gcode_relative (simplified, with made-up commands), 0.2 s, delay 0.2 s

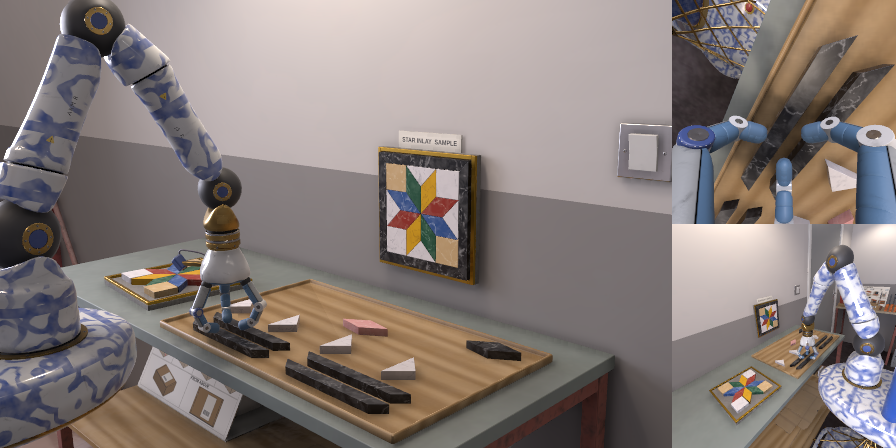R 372 -74 32, 0 0 -100, 100 -3 0, 40, tips 0 -28 133, 24 14 133, -24 14 133. Base. Camera -325 -1110 491, 67 71 -22, 73 -69 -2

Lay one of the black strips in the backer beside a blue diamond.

G91 G1 X0.0 Y-0.1 Z-6.5 A0.0 B0.0 C0.0 S40.1
